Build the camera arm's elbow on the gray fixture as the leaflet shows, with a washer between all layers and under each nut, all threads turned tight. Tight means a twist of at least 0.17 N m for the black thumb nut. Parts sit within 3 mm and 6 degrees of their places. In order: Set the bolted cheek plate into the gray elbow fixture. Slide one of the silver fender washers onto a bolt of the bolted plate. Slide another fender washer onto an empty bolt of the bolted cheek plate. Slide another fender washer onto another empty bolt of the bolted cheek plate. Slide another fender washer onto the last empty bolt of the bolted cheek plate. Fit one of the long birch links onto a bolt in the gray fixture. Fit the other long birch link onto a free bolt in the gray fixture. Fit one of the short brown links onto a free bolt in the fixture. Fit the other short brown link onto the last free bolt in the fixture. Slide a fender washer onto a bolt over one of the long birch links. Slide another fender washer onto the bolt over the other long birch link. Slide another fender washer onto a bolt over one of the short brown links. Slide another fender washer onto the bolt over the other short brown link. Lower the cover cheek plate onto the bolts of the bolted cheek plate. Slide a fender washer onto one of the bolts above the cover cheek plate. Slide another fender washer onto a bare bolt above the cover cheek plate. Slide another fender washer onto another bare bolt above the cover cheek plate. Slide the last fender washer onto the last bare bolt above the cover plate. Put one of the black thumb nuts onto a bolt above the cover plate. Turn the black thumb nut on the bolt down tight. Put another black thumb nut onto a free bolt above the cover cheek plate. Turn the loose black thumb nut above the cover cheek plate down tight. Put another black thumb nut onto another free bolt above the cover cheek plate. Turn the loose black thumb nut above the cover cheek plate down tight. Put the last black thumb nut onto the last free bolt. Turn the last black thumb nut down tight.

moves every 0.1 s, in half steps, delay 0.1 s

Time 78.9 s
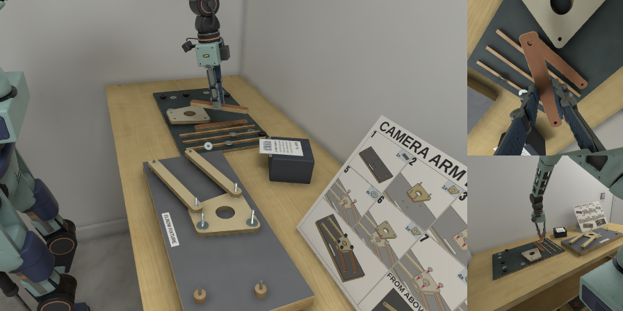C533 R494605488517599496526500597025e414487467

R524500393498532500500e516498463
R524504393498532500500
R526502391500532500500
R526502393500532500500
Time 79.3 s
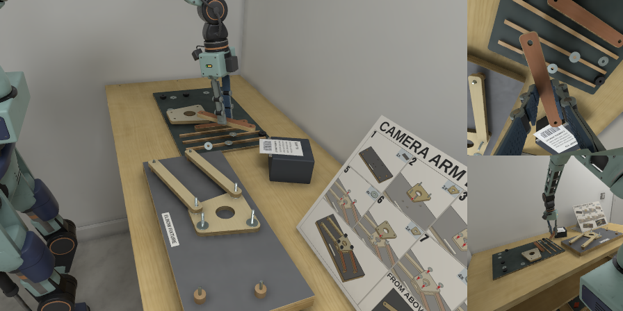C533 R499606465515598492549500587025e417487459

R526502393500532500500
R526502393498532500500
R526500391498534500500
R524502393500534500500
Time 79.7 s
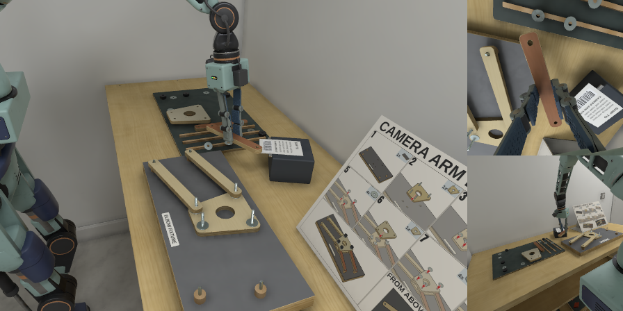C533 R505606441512599488568500573025e422489451

R526500391500532498500
R526502391498532498500
R526502393498532500500
R526502395500532500500
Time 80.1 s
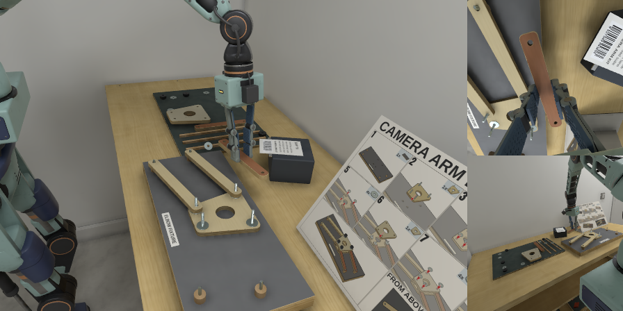C533 R510606418509598485584500554025e428494443

R526502393500532498500
R524502393500532498500
R524500391498532498500
R526502393498532500500
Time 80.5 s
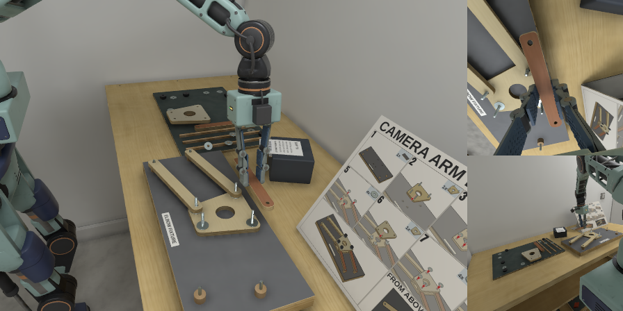C533 R516607394505599484595500531025e435503433

R526502397500532500500
R524502405500528498500
R516500429498520498500
R511500457498512498500
